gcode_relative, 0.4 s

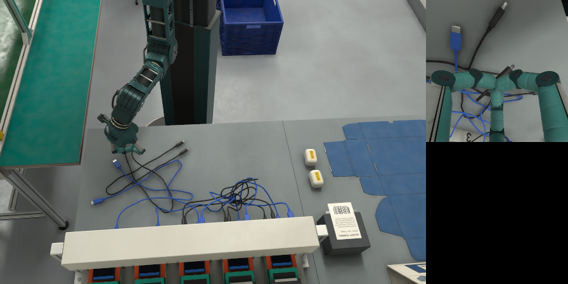R 364 10 68, -9 15 -98, -69 70 17, 2, tips 0 -10 137, 6 3 133, -10 5 137. Base. Camera 838 427 1086, -50 -15 -85, -35 94 4

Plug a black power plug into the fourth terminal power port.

G91 G1 X14.7 Y11.0 Z2.9 A9.1 B-2.7 C-13.3 S0.0
